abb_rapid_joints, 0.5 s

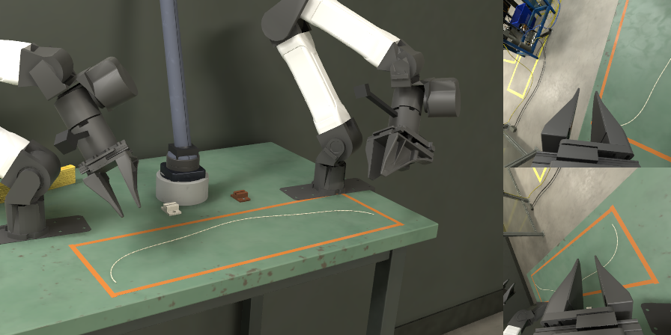R joints 63 -58 155 49 107 -101, 222 -180 914, 50 35 -79, -21 -84 -50, 26. L joints -36 -33 148 54 45 62, 256 259 930, 53 -50 -69, -84 -20 -50, 26. Camera 1107 -465 1305, -83 46 -33, 47 88 6
T_ROB_R: MoveAbsJ [63.3,-57.7,154.9,48.8,107.0,-101.2], vmax, fine, tool0;
T_ROB_R: g_MoveTo 26.1;
T_ROB_L: MoveAbsJ [-36.0,-33.3,148.2,53.8,44.6,61.8], vmax, fine, tool0;
T_ROB_L: g_MoveTo 26.1;

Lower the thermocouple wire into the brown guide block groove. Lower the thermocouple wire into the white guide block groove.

T_ROB_R: MoveAbsJ [62.0,-42.4,148.8,48.8,104.1,-90.2], vmax, fine, tool0;
T_ROB_R: g_MoveTo 18.1;
T_ROB_L: MoveAbsJ [-21.5,-29.3,140.9,60.5,52.7,41.0], vmax, fine, tool0;
T_ROB_L: g_MoveTo 18.1;
